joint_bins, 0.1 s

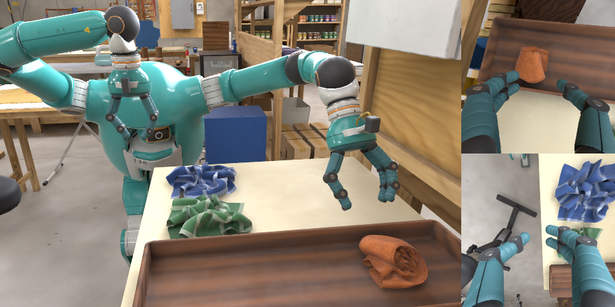R joints 152 48 -80 91 120 -99 -8, 467 -9 968, 0 0 -100, 7 100 0, 25, tips 0 -22 145, 12 20 146, -12 20 146. L joints 139 76 -99 64 -85 63 -71, 755 409 914, 55 8 -83, 3 -100 -7, 60, tips 0 39 146, 12 -38 146, -12 -39 147. Torso joints 269. Base. Camera 1220 83 1219, -91 16 -39, 18 98 -1

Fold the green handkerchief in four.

123 121 124 121 122 135 131 51 128 128 128 128 128 128 128 128 128 134 128 130 132 136 144 125 86 128 122 128 128 130 128 128 130 128 127 128 128 128
